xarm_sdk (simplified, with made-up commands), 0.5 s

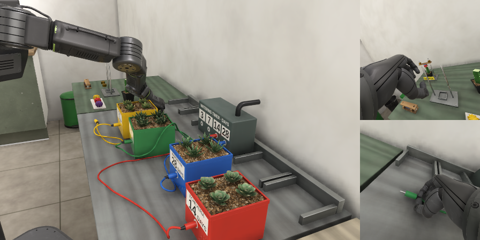R 637 -210 822, 24 27 -93, 74 -67 0, 0, tips 14 30 90, 16 44 92, 5 37 53, -8 35 48, -18 34 44. L 553 261 1070, 53 -33 -78, -84 -12 -53, 14, tips 14 -20 91, 14 -58 91, 5 -37 63, -8 -34 56, -18 -32 50. Base. Camera -306 -1021 1300, 75 54 -38, 59 -81 1
right.set_servo_cartesian([637.1, -209.6, 821.6, -180.0, -21.0, 47.7])
right.set_gripper_position(0)
right.move_thumb(14.0, 30.3, 90.4)
right.move_index(16.2, 44.0, 91.6)
right.move_middle(5.2, 37.1, 53.5)
right.move_ring(-8.0, 34.6, 48.0)
right.move_little(-17.9, 33.8, 43.8)
left.set_servo_cartesian([553.1, 261.4, 1070.2, -145.8, -20.1, -95.1])
left.set_gripper_position(151)
left.move_thumb(14.2, -20.5, 90.6)
left.move_index(14.1, -58.0, 91.4)
left.move_middle(5.5, -36.8, 62.5)
left.move_ring(-8.5, -33.7, 55.5)
left.move_little(-17.6, -32.3, 49.6)
base.move(0.0, 0.0, 0.0)

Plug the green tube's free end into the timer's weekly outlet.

right.set_servo_cartesian([624.0, -243.2, 881.6, -177.3, -21.2, 34.2])
right.move_thumb(19.2, 57.1, 69.5)
right.move_index(22.4, 20.3, 68.8)
right.move_middle(5.2, 37.4, 53.2)
right.move_ring(-9.0, 35.6, 47.0)
right.move_little(-17.9, 34.8, 42.8)
left.set_servo_cartesian([553.1, 261.5, 1070.3, -145.8, -20.1, -95.1])
left.set_gripper_position(155)
left.move_thumb(13.8, -19.7, 91.0)
left.move_index(14.5, -58.7, 91.8)
left.move_middle(5.5, -36.9, 61.9)
left.move_ring(-8.5, -33.6, 55.6)
left.move_little(-18.1, -32.4, 49.5)
